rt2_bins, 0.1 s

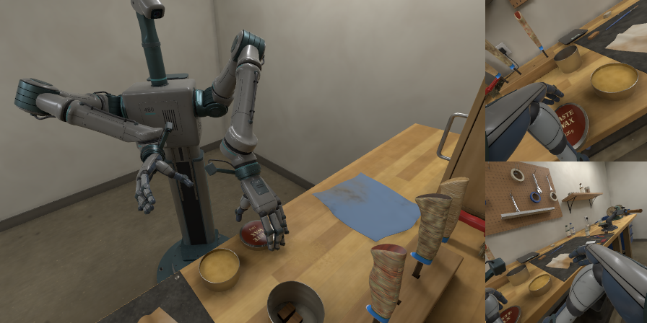R 568 114 113, 54 68 -49, 84 -51 21, 93, tips 15 -18 118, 21 111 114, 4 113 119, -13 113 115, -29 109 93. L 628 309 22, 10 -13 -99, -81 -58 -1, 93, tips 15 16 118, 21 -110 115, 4 -111 120, -13 -112 116, -28 -107 95. Camera 1078 280 489, -86 2 -51, 5 100 -5

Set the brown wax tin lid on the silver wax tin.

0 128 128 128 128 128 128 0 128 128 128 128 128 128 128 128 128 128 128 128 128 128 128 128 128 126 128 128 128 0 128 128 128 128 128 128 128 128 128 128 128 128 128 128 128
